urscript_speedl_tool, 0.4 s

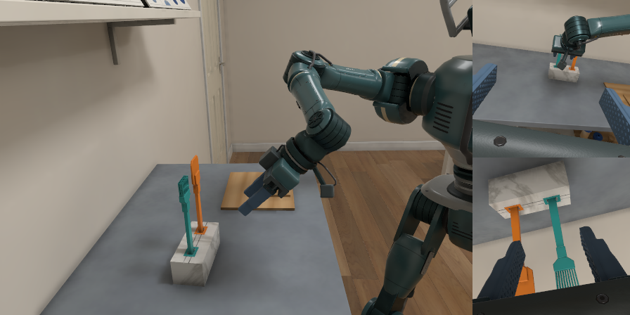R 8 339 626, -70 70 13, -18 1 -98, 60. L 438 171 481, -98 14 17, 18 6 98, 110. Base. Camera 534, -2 37 93, 100 5 0

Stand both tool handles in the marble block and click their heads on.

halt
